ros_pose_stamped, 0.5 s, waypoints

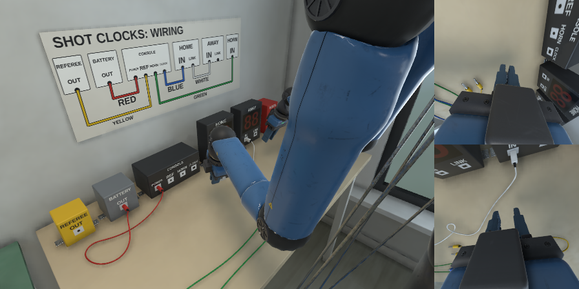R 539 -351 116, 37 7 -93, 0 -100 -8, 31. L 508 16 103, 35 -16 -92, 84 -38 38, 7. Base. Camera -5 495 640, 63 -60 -49, -70 -71 -3
right_pose: {position: {x: 0.5391, y: -0.3514, z: 0.1161}, orientation: {x: -0.981, y: 0.008, z: -0.189, w: 0.039}}
right_gripper: {position: 0.0309}
left_pose: {position: {x: 0.5080, y: 0.0160, z: 0.1034}, orientation: {x: 0.823, y: 0.533, z: 0.103, w: 0.166}}
left_gripper: {position: 0.0069}
base: {forward: 0.0000, left: 0.0000, turn_left: 0.000}

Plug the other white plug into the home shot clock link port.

right_pose: {position: {x: 0.5245, y: -0.2101, z: 0.1261}, orientation: {x: -0.961, y: 0.036, z: -0.187, w: 0.201}}
right_gripper: {position: 0.0339}
left_pose: {position: {x: 0.5363, y: 0.0090, z: 0.0934}, orientation: {x: 0.921, y: 0.250, z: 0.077, w: 0.288}}
left_gripper: {position: 0.0000}
base: {forward: -0.0002, left: 0.0000, turn_left: -0.001}
